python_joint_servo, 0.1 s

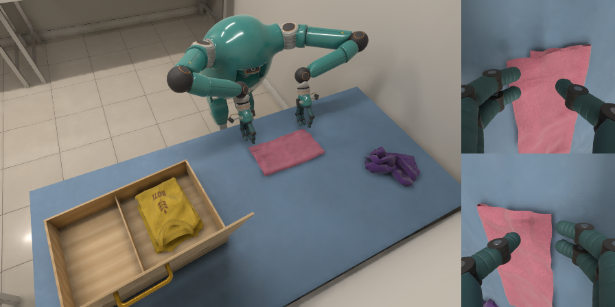R joints 131 68 -112 144 -131 70 117, 451 -145 56, 56 4 -83, -83 3 -56, 37, tips 0 -28 146, 12 27 147, -12 26 147. L joints 118 72 -96 141 -130 75 102, 472 155 59, 57 -3 -82, 82 -4 57, 37, tips 0 27 146, 12 -26 147, -12 -26 147. Torso joints 385. Base. Camera 1088 -601 1030, -50 28 -82, 42 91 5
right.servo_j([2.284, 1.185, -1.949, 2.510, -2.289, 1.222, 2.038])
right.gripper.move(0.037)
right.move_thumb(0.000, -0.028, 0.146)
right.move_index(0.012, 0.027, 0.147)
right.move_middle(-0.012, 0.026, 0.147)
left.servo_j([2.051, 1.264, -1.679, 2.458, -2.262, 1.304, 1.774])
left.gripper.move(0.037)
left.move_thumb(0.000, 0.027, 0.146)
left.move_index(0.012, -0.026, 0.147)
left.move_middle(-0.012, -0.026, 0.147)
torso.move(0.385)
base.move(0.000, 0.000, 0.000)

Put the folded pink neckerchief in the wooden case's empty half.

right.servo_j([2.571, 1.120, -2.255, 2.501, -2.266, 1.039, 2.146])
right.gripper.move(0.040)
right.move_thumb(0.000, -0.030, 0.146)
right.move_index(0.012, 0.029, 0.147)
right.move_middle(-0.012, 0.028, 0.147)
left.servo_j([2.064, 1.273, -1.673, 2.460, -2.233, 1.301, 1.761])
left.gripper.move(0.039)
left.move_thumb(0.000, 0.029, 0.146)
left.move_index(0.012, -0.028, 0.147)
left.move_middle(-0.012, -0.028, 0.147)
